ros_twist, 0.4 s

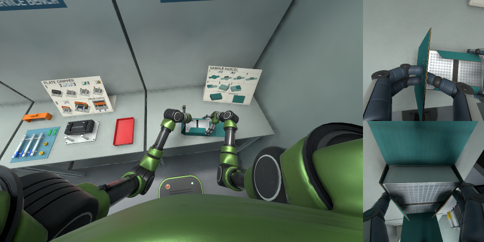R 514 -249 50, -3 50 -87, -100 2 5, 126, tips 0 -74 145, 12 72 146, -12 67 148. L 539 -83 126, 41 -5 -91, -16 -99 -2, 0, tips 0 5 129, 12 -9 130, -12 -11 130. Base. Camera 99 -9 892, 49 -6 -87, -12 -99 0

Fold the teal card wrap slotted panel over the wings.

right_twist: {linear: {x: 0.000, y: -0.001, z: 0.000}, angular: {x: 0.00, y: 0.00, z: 0.00}}
right_gripper: {position: 0.111}
right_thumb: {thumb_x: 0.000, thumb_y: 0.000, thumb_z: 0.000}
right_index: {index_x: 0.000, index_y: 0.000, index_z: 0.000}
right_middle: {middle_x: 0.000, middle_y: 0.000, middle_z: 0.000}
left_twist: {linear: {x: -0.013, y: -0.081, z: -0.004}, angular: {x: 0.20, y: -0.04, z: 0.09}}
left_gripper: {position: 0.000}
left_thumb: {thumb_x: 0.000, thumb_y: 0.031, thumb_z: 0.028}
left_index: {index_x: 0.000, index_y: -0.025, index_z: 0.016}
left_middle: {middle_x: 0.000, middle_y: -0.028, middle_z: 0.017}
cmd_vel: {linear: {x: 0.000, y: 0.000}, angular: {z: 0.000}}
